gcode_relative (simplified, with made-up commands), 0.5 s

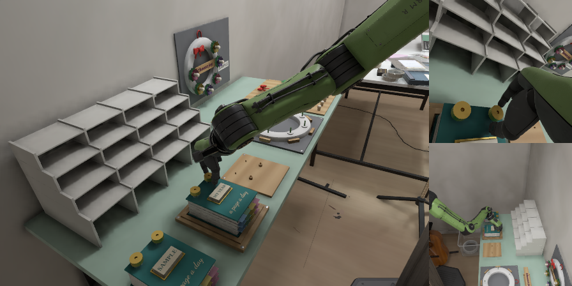R 368 -554 81, -7 -3 -100, -24 -97 5, 18, tips 15 24 124, 15 70 126, 7 44 67, -10 42 59. Base. Camera 719 -131 518, -56 -64 -53, -73 68 -5

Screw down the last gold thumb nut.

G91 G1 X2.2 Y0.2 Z-0.1 A2.1 B15.4 C52.1 S17.0
M100 (middle) -0.9 -0.3 4.6
M100 (ring) 0.1 -0.9 4.0
